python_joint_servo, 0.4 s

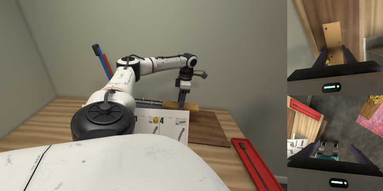R joints 126 15 -85 69 -60 115 -118, 435 -72 460, 0 0 -100, 0 -100 0, 128. L joints 81 82 -82 68 89 -89 145, 401 635 131, 0 0 -100, -36 -93 0, 59. Torso joints 398. Base. Head 80 32. Camera 86 88 569, 15 83 -53, 98 -18 0
right.servo_j([2.205, 0.259, -1.479, 1.199, -1.048, 2.002, -2.056])
right.gripper.move(0.128)
left.servo_j([1.417, 1.427, -1.428, 1.193, 1.552, -1.551, 2.538])
left.gripper.move(0.059)
torso.move(0.398)
base.move(0.000, 0.000, 0.000)
head.move(1.389, 0.560)

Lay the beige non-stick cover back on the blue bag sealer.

right.servo_j([2.211, 0.254, -1.478, 1.186, -1.048, 2.009, -2.060])
left.servo_j([1.410, 1.648, -1.393, 1.199, 1.574, -1.595, 2.326])
left.gripper.move(0.048)
torso.move(0.394)
